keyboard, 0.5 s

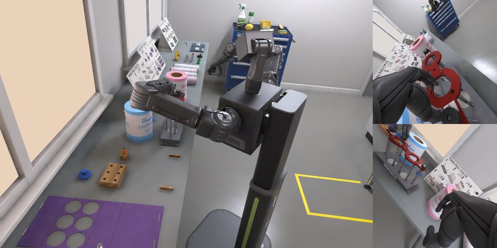R 222 689 1657, 0 100 0, -100 0 -6, 20, tips 14 16 91, 14 61 91, 5 36 62, -9 33 56, -18 33 50. L -47 738 1285, 0 100 0, -3 0 -100, 46, tips 3 -10 103, 20 -68 105, 5 -69 105, -8 -34 55, -18 -33 50. Base. Camera 1735, 3 55 84, 100 -5 0

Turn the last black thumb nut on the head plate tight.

R> d1 L> d12 s17 x2 thumb 1 3 0
